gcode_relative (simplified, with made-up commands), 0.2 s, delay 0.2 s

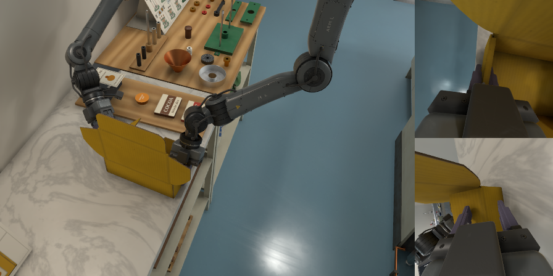R 522 -171 94, 36 72 -59, 14 -67 -73, 62. L 470 76 27, 48 10 -87, 20 -98 0, 14. Base. Camera 1053 523 1078, -56 -35 -75, -57 82 5

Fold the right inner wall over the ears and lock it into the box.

T1 G91 G1 X-0.9 Y7.2 Z-3.4 A-7.5 B-1.0 C0.0 S61.8
T2 G91 G1 X0.0 Y0.0 Z0.0 A0.0 B0.0 C0.0 S9.1
